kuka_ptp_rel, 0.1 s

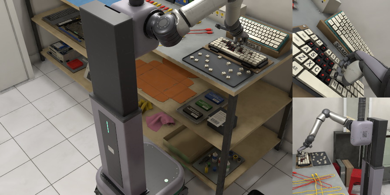R joints 121 20 18 97 -124 -22 107, 577 -157 35, 0 0 -100, 100 -7 0, 1, tips 15 28 90, 16 46 91, 6 37 62, -8 34 55. Torso joints 800. Base. Camera -784 -1043 976, 50 60 -62, 75 -66 -4

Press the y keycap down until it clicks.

GRIP(0.0)
SET_thumb({thumb_x 0.0, thumb_y -0.9, thumb_z -0.8})
SET_index({index_x 0.0, index_y -2.0, index_z -0.7})
